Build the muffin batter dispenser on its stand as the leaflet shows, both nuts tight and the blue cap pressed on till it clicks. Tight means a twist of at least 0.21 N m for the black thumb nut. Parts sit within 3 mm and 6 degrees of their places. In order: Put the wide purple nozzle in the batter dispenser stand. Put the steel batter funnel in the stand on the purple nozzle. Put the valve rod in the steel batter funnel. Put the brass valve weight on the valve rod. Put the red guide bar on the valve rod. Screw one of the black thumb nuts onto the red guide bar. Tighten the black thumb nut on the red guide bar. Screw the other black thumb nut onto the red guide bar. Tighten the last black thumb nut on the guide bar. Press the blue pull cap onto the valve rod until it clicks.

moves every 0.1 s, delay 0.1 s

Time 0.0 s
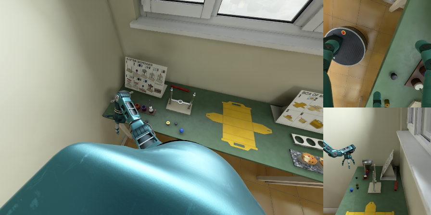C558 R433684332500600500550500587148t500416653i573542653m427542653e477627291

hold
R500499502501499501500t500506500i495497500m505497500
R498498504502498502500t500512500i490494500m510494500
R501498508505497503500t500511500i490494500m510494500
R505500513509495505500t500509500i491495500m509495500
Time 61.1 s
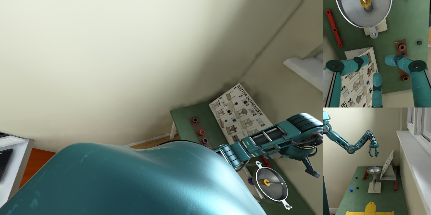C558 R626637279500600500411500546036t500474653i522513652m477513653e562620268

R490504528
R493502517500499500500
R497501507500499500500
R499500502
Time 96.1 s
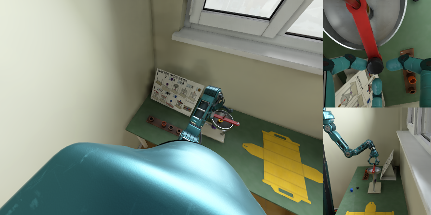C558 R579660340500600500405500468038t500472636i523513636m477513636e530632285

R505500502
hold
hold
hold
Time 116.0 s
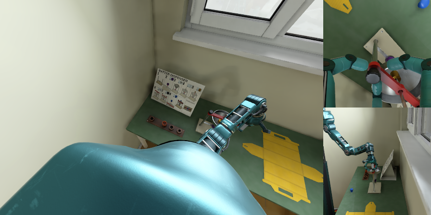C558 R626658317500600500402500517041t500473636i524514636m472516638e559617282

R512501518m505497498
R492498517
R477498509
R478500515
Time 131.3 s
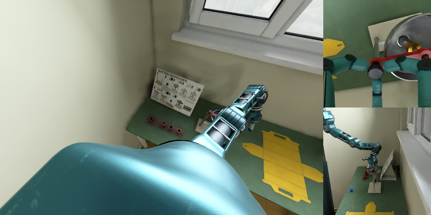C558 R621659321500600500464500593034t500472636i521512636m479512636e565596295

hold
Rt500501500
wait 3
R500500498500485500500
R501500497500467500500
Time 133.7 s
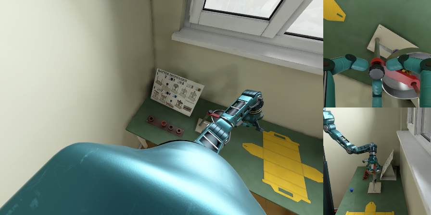C558 R622659321500600500411500545035t500474636i522513636m477513636e556615288

Rt500504500i496498500m504498500
Rt500503500i496498500m504498500
Rt500498500m504498500
Ri499499500m500500501
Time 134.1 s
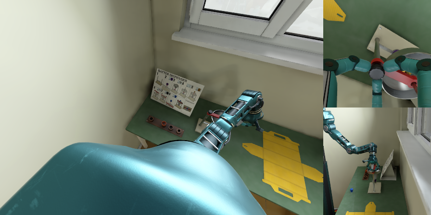C558 R622660321500600500411501545025t500479637i518510636m482510636e556615288

Rt500504497i495497496m506497496
Rt500510495i489493492m512493491
Rt500513492i484491488m517490487
R500500500500501500500t500511493m515491488
R500500500501510500500t500510494m515491489
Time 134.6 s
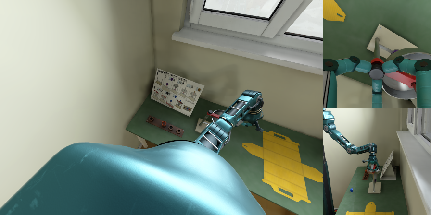C558 R622660321500600499411500545021t500480635i516509635m484509635e556615287

R500500500501519500500i486492490
R500500500500524500500
R500500500500525501500
R500500499500526501500
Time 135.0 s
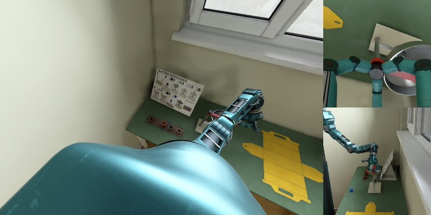C558 R622660321500600500426500567021t500480635i516509635m484509635e559609291

R500500500500526500500
R500500499499526500500
R500500499500525500500m514492490
R500500499500516500500
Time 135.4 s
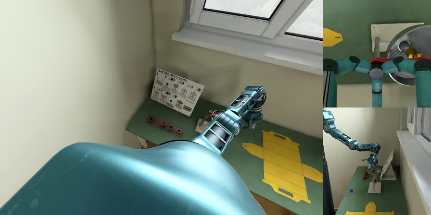C558 R622660321500600500450500587021t500480635i516509634m484509635e563601294

hold
R500501499500502501500
hold
hold
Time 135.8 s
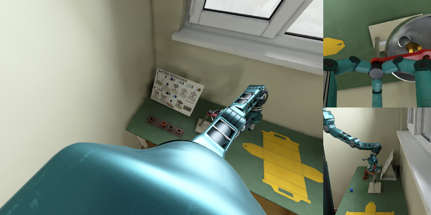C558 R622659321500600500463500593020t500480635i515509634m485509635e565595295

R500500499t500508495i489494493m510494493
Rt500503498i496498498m504498498
R500499499t500499500i500500501m500500501
Rt500499500i501500500m499500500
R500499499t500498500i501501500m499501500
R500498499t500498500i502501499m499501499
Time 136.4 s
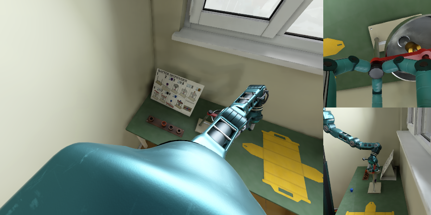C558 R622659321500600500463500593024t500478636i516509635m483510636e565596295

R500495499t500494500i505503500m495503500
R500492499t500491501i510506500m490506499
R501488495500498500500i509505501m490506500
R501485489500496500500m494503500
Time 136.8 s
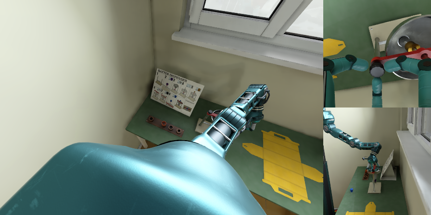C558 R622657321500600500463500593035t500472636i521512635m478513636e565597295

R501488475500494500500m498501501
R500493461500492500500i501501501
R495502451500489500500
R489511448500487500500
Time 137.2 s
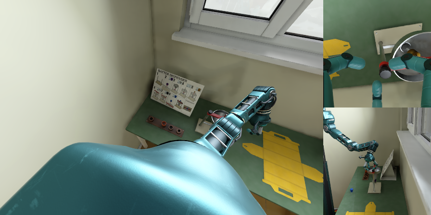C558 R622652311500600500456500590047t500468637i527516636m472516636e563608287

R482520452500485500500
R477526458499484500500
R472531465499484500500
R469535470500484500500
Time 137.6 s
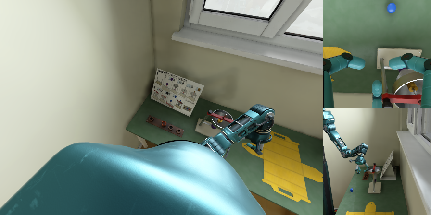C558 R615660291500600500438500578047t500468637i527516636m472516636e552627273

R469538474500484500500
R470539476500486500500
R472541476500488500500
R475542476500490500500
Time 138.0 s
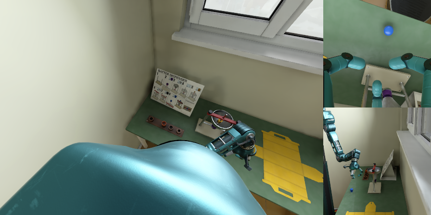C558 R601677278500600500420500560047t500468637i527516636m472516636e529642257

R479541481500491500500
R484537487500493500500
R490528493500495500500
R495517498500497500500
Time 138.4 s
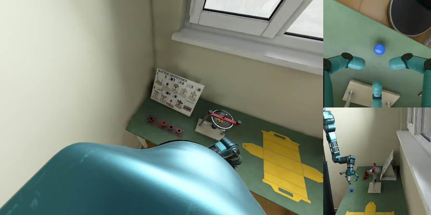C558 R593692271500600500414500551047t500468637i527516636m472516636e519645252

R498508499
hold
R500500500
hold
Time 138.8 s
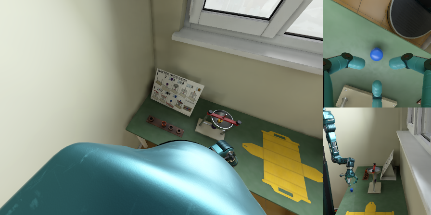C558 R592697270500600500412500548047t500468637i527516636m472516636e517645250

hold
hold
R501500500
hold
R501500500
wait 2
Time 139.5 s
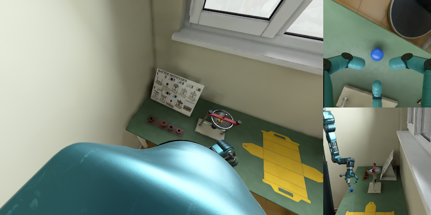C558 R592697270500600500412500548047t500468637i527516636m472516636e517645250

hold
R500505500
R499511500
R499521500
R500529500
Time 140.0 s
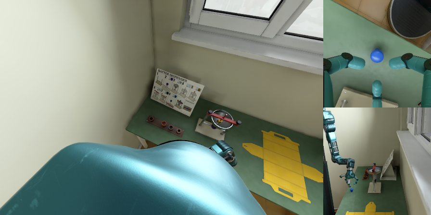C558 R592700270500600500412500548047t500468637i527516636m472516636e517645250

R500530501500500499500
R500526500
R500518500
R500512500
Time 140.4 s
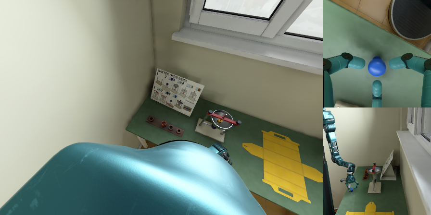C558 R592712270500600500412500548047t500468637i527516636m472516636e517645251

R500506500
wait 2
Rt500502500i498499500m502499500
Rt500504500i496497500m504498500
hold
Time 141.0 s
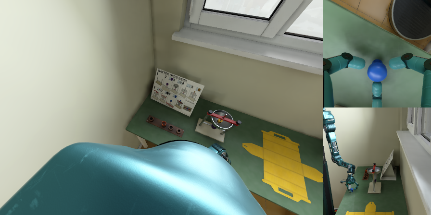C558 R592715270500600500412500548047t500468637i527516636m473516636e518645251

Rt500506500i496497500m504498500
Rt500505500i496497500m504498500
Rt500504500i496498500m504498500
Rt500503500i496497500m504498500
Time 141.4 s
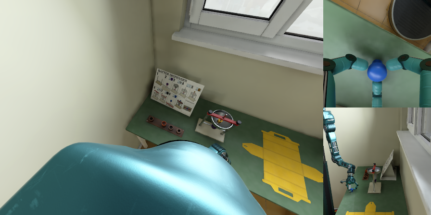C558 R592715270500600500412500548034t500475637i522512637m478513636e518645251

Rt500503500i496497500m504498500
Rt500499499i499499499m501500499
Rt500503497i493496495m507496496
Rt500508494i487492490m513493491
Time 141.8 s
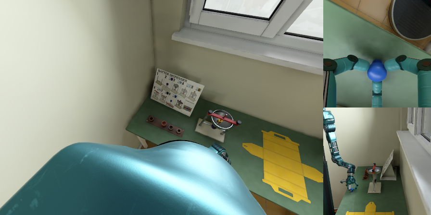C558 R592714270500600500412500548031t500476637i520512637m479512636e518645251

Rt500512493i483490488m516491489
R500499500t500509495i486492491m513492491
R500495500t500506497i490494494m510494494
R500489501
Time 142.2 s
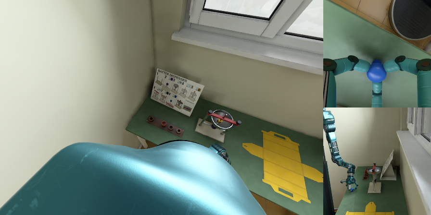C558 R592714270500600500412500548027t500478635i518511635m481511635e517645251

R500478505500499500500
R500469510
R501460517500497500500
R502455522500495501500t500508495i488493492m512493492
